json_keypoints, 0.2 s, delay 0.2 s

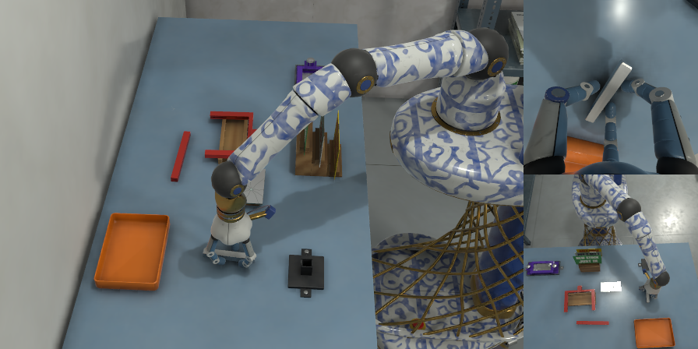R 587 303 16, 0 -1 -100, 9 100 -1, 37, tips 0 -27 147, 23 13 147, -23 13 147. Base. Camera 469 1304 1296, 4 -70 -71, -100 -6 0
{"arm": {"points": [587.5, 304.5, 135.7, 584.8, 274.9, 16.0, 590.0, 331.5, 15.4], "thumb": [0.0, -26.9, 146.5], "index": [22.7, 12.9, 146.7], "middle": [-22.7, 13.0, 146.8]}, "base": [0.0, 0.0, 0.000]}

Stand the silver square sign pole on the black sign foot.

{"arm": {"points": [587.2, 304.4, 136.1, 585.4, 282.4, 16.3, 589.3, 324.1, 15.9], "thumb": [0.0, -18.9, 146.5], "index": [15.8, 8.8, 145.9], "middle": [-15.8, 8.9, 145.9]}}
